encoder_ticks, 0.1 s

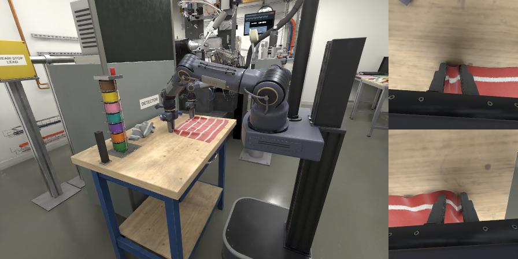R joints 33 83 63 60 -88 79 27, 617 -245 834, 0 0 -100, 0 -100 0, 25. L joints -5 79 18 52 -43 61 35, 619 38 834, 0 0 -100, 0 -100 0, 23. Torso joints 587. Base. Camera 20 907 1247, 42 -83 -37, -90 -44 -3
2418,2988,2761,2734,1051,2948,2358,25,1989,2950,2249,2637,1555,2743,2442,23,587,0,0,2048

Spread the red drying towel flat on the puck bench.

2422,2986,2757,2734,1050,2944,2353,31,1997,2944,2247,2650,1553,2733,2441,30,587,0,0,2048
